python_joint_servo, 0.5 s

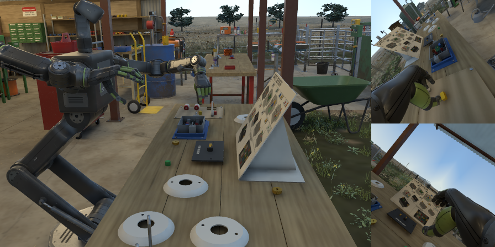R joints 56 140 -67 135 -136 -20 -120, 330 -400 246, 67 19 -71, 69 19 70, 70, tips 15 5 125, 21 89 126, 4 89 125, -12 90 122, -27 91 108. L joints 69 53 -62 89 108 -71 -47, 502 206 67, 1 -10 -100, -24 97 -10, 21, tips 15 -21 124, 15 -72 125, 6 -43 74, -10 -40 66, -21 -39 59. Torso joints 308. Base. Camera 636 -1460 460, -12 95 -29, 99 12 -3
right.servo_j([0.977, 2.447, -1.176, 2.355, -2.376, -0.354, -2.089])
right.gripper.move(0.070)
right.move_thumb(0.015, 0.005, 0.125)
right.move_index(0.021, 0.089, 0.126)
right.move_middle(0.004, 0.089, 0.125)
right.move_ring(-0.012, 0.090, 0.122)
right.move_little(-0.027, 0.091, 0.108)
left.servo_j([1.211, 0.932, -1.076, 1.553, 1.891, -1.242, -0.820])
left.gripper.move(0.021)
left.move_thumb(0.015, -0.021, 0.124)
left.move_index(0.015, -0.072, 0.125)
left.move_middle(0.006, -0.043, 0.074)
left.move_ring(-0.010, -0.040, 0.066)
left.move_little(-0.021, -0.039, 0.059)
torso.move(0.308)
base.move(0.000, 0.000, 0.000)

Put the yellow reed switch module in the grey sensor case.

right.gripper.move(0.069)
right.move_thumb(0.015, 0.005, 0.124)
right.move_little(-0.028, 0.092, 0.108)
left.servo_j([1.187, 0.928, -1.077, 1.537, 1.889, -1.237, -0.868])
left.move_thumb(0.015, -0.022, 0.124)
left.move_index(0.015, -0.071, 0.125)
left.move_middle(0.006, -0.044, 0.073)
left.move_ring(-0.010, -0.040, 0.065)
